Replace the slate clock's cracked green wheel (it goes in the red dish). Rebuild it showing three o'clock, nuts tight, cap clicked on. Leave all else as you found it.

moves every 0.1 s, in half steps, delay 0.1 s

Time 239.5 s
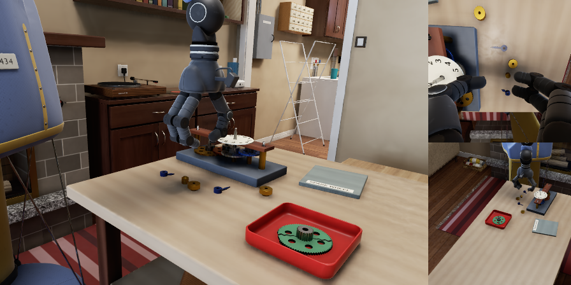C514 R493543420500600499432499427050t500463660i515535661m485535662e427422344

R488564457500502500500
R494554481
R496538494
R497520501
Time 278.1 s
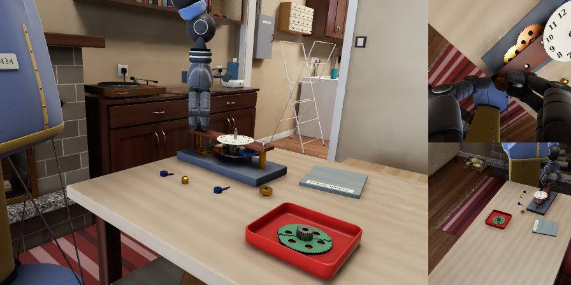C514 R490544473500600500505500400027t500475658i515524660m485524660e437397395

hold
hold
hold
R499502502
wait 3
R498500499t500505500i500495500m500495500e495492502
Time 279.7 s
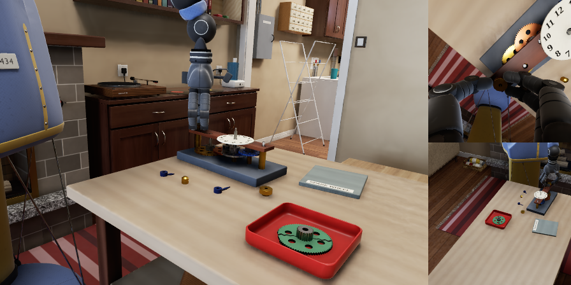C514 R490544472500600500497500400020t500476658i515515661m485521660e437397395

R499502502500590500500t500506498i500498498m500495498e510522478
R499500502500596500500t500506498i500496499m500495498
R499500502500596500500i500496498m500495498
R499500502500596500500t500505498m500495498e512526477
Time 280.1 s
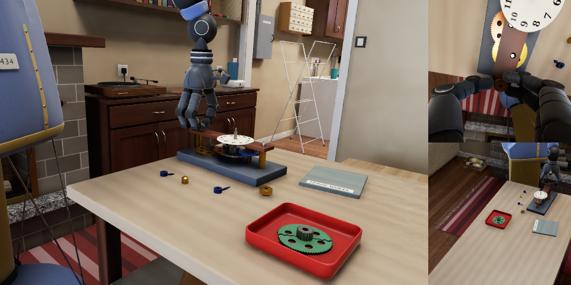C514 R490544472500600500439500421016t500479658i515515659m485520660e440402390

R499500502500598500500i500495498m500494498
R499500502500598500500e511524481
R499500502500596500500t500505498
R501500503500596500500
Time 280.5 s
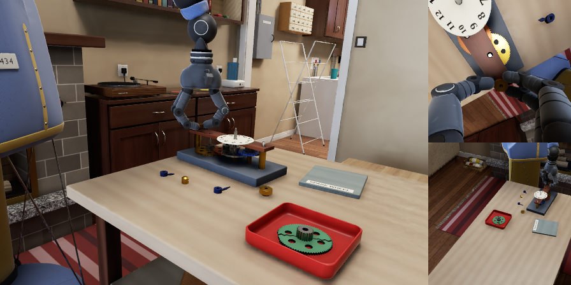C514 R490544471500600500401500484016t500479658i515514660m485520660e443408385

R501500503500598500500e508524484
R501500503500598500500
R501500504500598500500
R503502503500596500500e509524486
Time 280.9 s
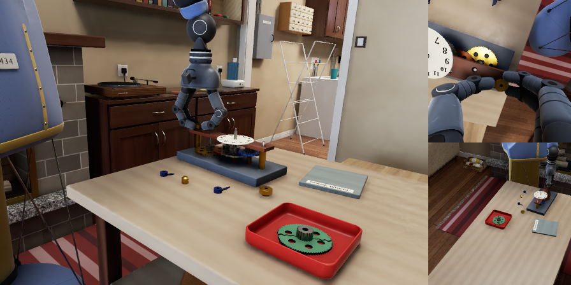C514 R490544471500600500417500556015t500480658i515515660m485521661e445415381

R503502503499596502500
R503500503499596502500e508522490
R503500503500594500500
R504500501500592500500e506520489
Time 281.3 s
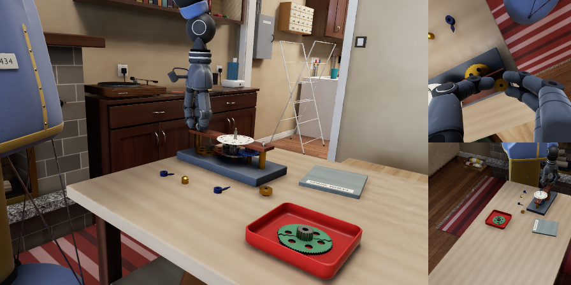C514 R489544471500600500477500597016t500480658i515515660m485520660e447421378

R504502501500592500500
R504500501500594500500e508520490
R504500499500592500500
R504502499500564500500
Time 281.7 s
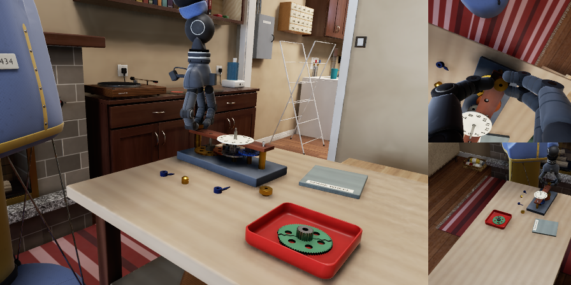C514 R489544471500600500546500589016t500479659i515515660m485520660e449426376

R505500498500526500500
hold
hold
R505500498502524501500t500507497i500494497m500494497e487472506
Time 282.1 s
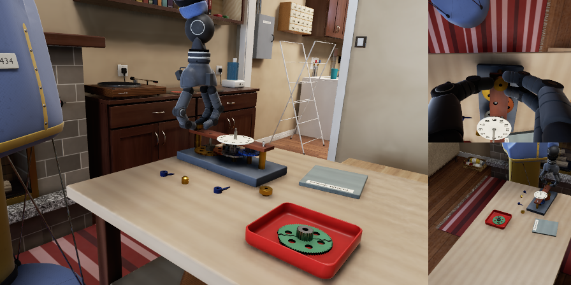C514 R489544472500600500569500572016t500479659i515514660m485519660e450428375

R505500498502544501500t500508496i500493497m500493497e485466507
R503500497500530500500i500494497
hold
hold
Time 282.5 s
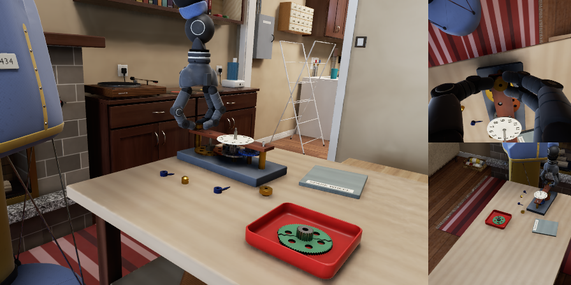C514 R489544472500600500582500557015t500479658i515514660m485519660e449424377

R504500495500524500500
R503500497500544500500
R504500495502532501500
hold
